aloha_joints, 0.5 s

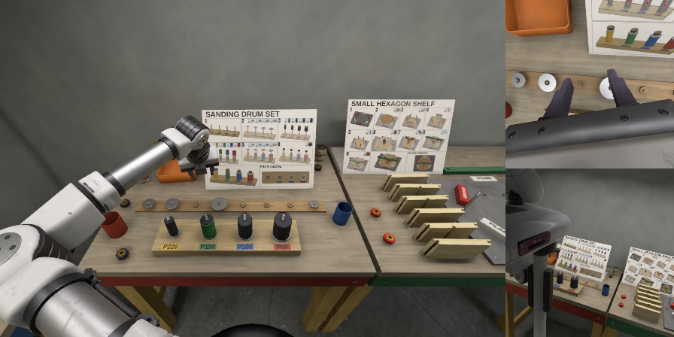R joints -70 92 86 105 105 79 -53, 793 167 142, 37 10 -92, 27 -96 1, 53. Torso joints 675. Base. Head 0 41. Camera 255 0 634, 75 0 -66, 0 -100 0
[-1.216, 1.600, 1.508, 1.835, 1.830, 1.377, -0.921, 0.48, 0.675, 0.000, 0.000, 0.000, -0.001, 0.720]

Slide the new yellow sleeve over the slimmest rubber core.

[-1.186, 1.603, 1.514, 1.786, 1.841, 1.376, -0.928, 0.48, 0.675, 0.000, 0.000, 0.000, -0.002, 0.720]
